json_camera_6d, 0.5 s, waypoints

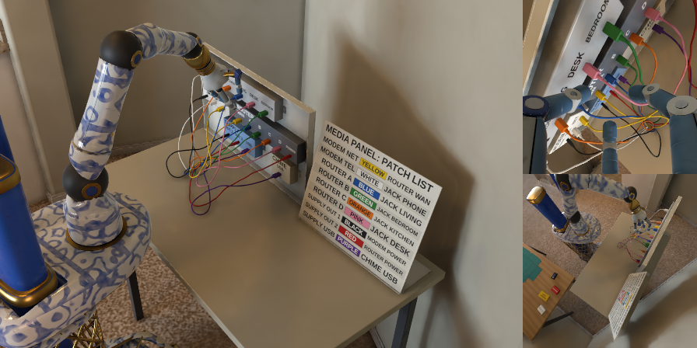R -93 -237 1843, 44 49 75, -67 74 -10, 48, tips 0 -33 147, 28 16 147, -28 16 147. Base. Camera 2030, 0 -80 -60
{"arm": {"position": [-0.093, -0.237, 1.843], "rotation": [0.606, 0.458, -0.650, -0.665, 0.740, -0.098], "gripper": 0.048, "thumb": [0.000, -0.033, 0.147], "index": [0.028, 0.016, 0.147], "middle": [-0.028, 0.016, 0.147]}, "base": [0.000, 0.000, 0.000]}

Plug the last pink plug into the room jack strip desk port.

{"arm": {"position": [-0.188, -0.187, 1.790], "rotation": [0.610, 0.474, -0.635, -0.791, 0.417, -0.448], "gripper": 0.050, "thumb": [0.000, -0.033, 0.147], "index": [0.028, 0.017, 0.147], "middle": [-0.028, 0.016, 0.147]}, "base": [0.000, 0.000, 0.000]}
